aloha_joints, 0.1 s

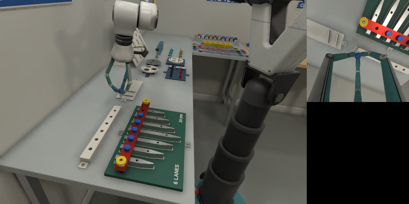R joints 92 60 -114 132 69 -80 22, 445 -270 110, 6 -14 -99, 60 80 -8, 15, tips 0 -14 198, 12 7 199, -13 7 199. Torso joints 474. Base. Camera 539 383 473, -30 -79 -54, -95 31 7
[1.603, 1.053, -1.995, 2.305, 1.203, -1.391, 0.380, 0.09, 0.000, -0.014, 0.198, 0.012, 0.007, 0.199, -0.013, 0.007, 0.199, 0.474, 0.000, 0.000, 0.000]

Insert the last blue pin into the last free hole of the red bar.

[1.558, 0.977, -1.979, 2.422, 1.196, -1.462, 0.749, 0.00, 0.000, -0.005, 0.196, 0.000, 0.000, 0.194, 0.000, 0.000, 0.194, 0.474, 0.000, 0.000, 0.000]
